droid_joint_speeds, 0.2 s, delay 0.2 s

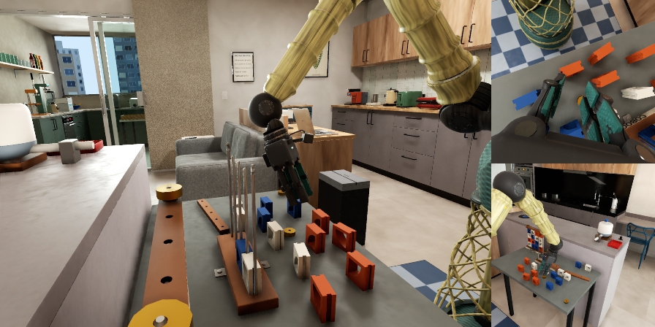R joints 143 13 -15 104 17 -57 28, 659 -368 99, -20 35 -92, 86 52 1, 38. Torso joints 497. Base. Camera 1145 106 350, -54 -80 -24, -82 57 -3

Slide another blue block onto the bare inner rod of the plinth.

[0.16, 0.63, -0.21, 0.10, 0.51, -0.16, 0.22, 0.66, 0.000, 0.000, 0.000, 0.00]
